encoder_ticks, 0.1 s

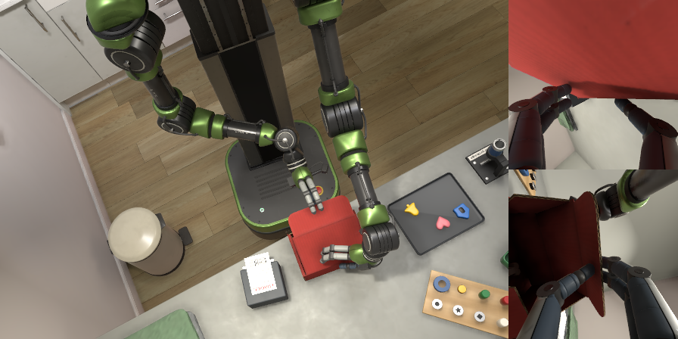R joints -61 -9 93 -59 -59 79, 466 66 1002, 98 6 18, -18 -1 98, 0, tips 0 -5 143, 12 10 146, -12 9 147. L joints -4 28 60 11 -83 -113, 608 65 920, -22 -72 -66, 38 56 -74, 62, tips 0 40 145, 12 -39 147, -12 -39 147. Torso joints 742. Base. Camera 905 1 2394, -41 -5 -91, 28 94 -17
1356,1942,3104,1377,1381,2943,0,0,-5,143,12,10,146,-12,9,147,2007,2367,2729,2171,1106,766,62,0,40,145,12,-39,147,-12,-39,147,742,0,0,2048

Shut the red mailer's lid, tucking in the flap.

1357,1959,2998,1222,1433,3092,0,0,12,133,12,-6,138,-12,-10,137,2007,2364,2731,2171,1107,774,62,0,40,146,12,-39,147,-12,-39,147,742,0,0,2048
